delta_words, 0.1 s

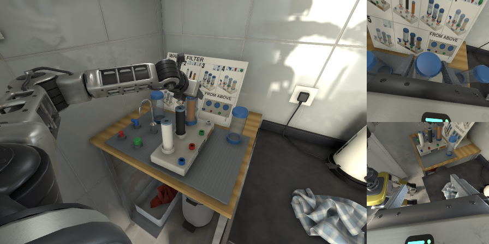R 371 131 51, -58 59 56, 65 -7 76, 110. L 33 268 567, 37 61 70, 88 1 -47, 68. Base. Head 41 35. Camera 1309, 0 58 82, 100 0 0

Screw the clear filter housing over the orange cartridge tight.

R right 0 L left 1 down 2 away 1 tipnear 6 tipleft 3 B500500500
